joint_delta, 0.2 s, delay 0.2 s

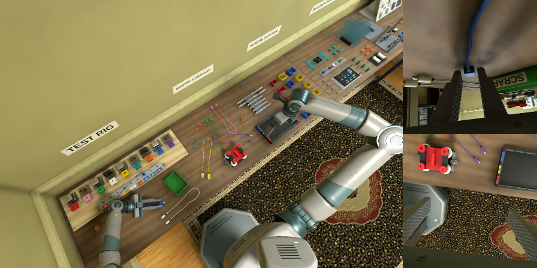R joints -5 124 16 113 124 -85 28, 439 -459 403, 0 0 -100, 0 -100 0, 128. L joints 66 52 -92 75 -42 76 -110, 537 269 19, -34 -74 -58, 91 -42 0, 26. Torso joints 694. Base. Camera 297 123 1353, 32 -23 -92, -58 -81 0

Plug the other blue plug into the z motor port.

L507504502508500503509474 B500500500
